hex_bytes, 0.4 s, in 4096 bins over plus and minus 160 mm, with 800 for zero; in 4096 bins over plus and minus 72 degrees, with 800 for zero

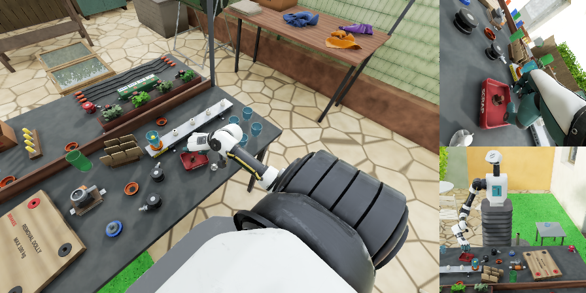R -109 669 448, -22 94 26, -97 -23 -1, 13, tips 18 27 106, 18 66 107, 6 43 74, -10 40 66, -21 39 60. Base. Head -43 54. Camera 1530, 0 81 58, 100 0 0

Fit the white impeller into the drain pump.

88C6D17768038C466EDEE800800800800800800800800800800800800800800800800800800800800
